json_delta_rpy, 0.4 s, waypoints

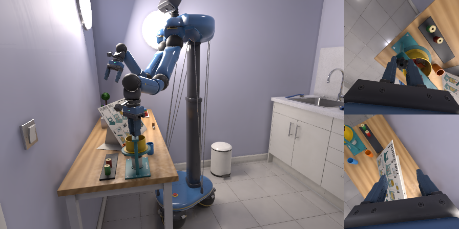R 508 214 423, 35 34 -87, 89 -43 19, 70. L 376 738 222, 0 0 -100, 61 -79 0, 26. Base. Camera 368 1617 526, -18 -95 -25, -98 19 -2

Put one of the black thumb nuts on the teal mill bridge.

{"right": {"position": {"x": 0.6, "y": 0.4, "z": -0.6}}, "left": {"position": {"x": 0.5, "y": -0.7, "z": -12.1}, "grip": 0.18}, "base": {"forward": 0.1, "left": -0.1, "turn_left": 0.0}}
